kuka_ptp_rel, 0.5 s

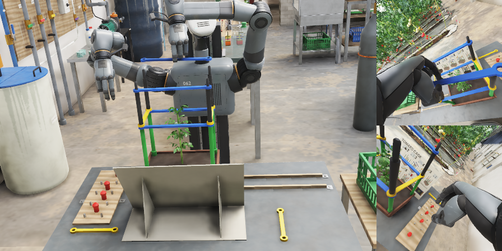R joints 91 121 -52 127 115 -77 27, 436 -331 396, -1 1 -100, 99 16 -1, 30, tips 17 24 124, 26 70 124, 6 70 125, -13 40 67. L joints 152 47 -88 97 118 -96 92, 416 -66 506, -2 -2 -100, -97 -23 2, 1, tips 16 -32 107, 25 -55 109, 6 -45 64, -14 -43 56. Torso joints 455. Base. Camera 1913 137 910, -91 -11 -40, -9 99 -8

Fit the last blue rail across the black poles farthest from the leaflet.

R: PTP_REL {A1 0.00, A2 0.12, A3 -0.05, A4 0.00, A5 0.06, A6 0.06, A7 -0.11}
R: GRIP(29.9)
L: PTP_REL {A1 -0.32, A2 0.12, A3 -0.14, A4 1.62, A5 -0.33, A6 0.69, A7 1.25}
L: GRIP(0.0)
L: SET_thumb({thumb_x 2.1, thumb_y 0.2, thumb_z -0.7})
L: SET_index({index_x -0.1, index_y 0.6, index_z -1.3})
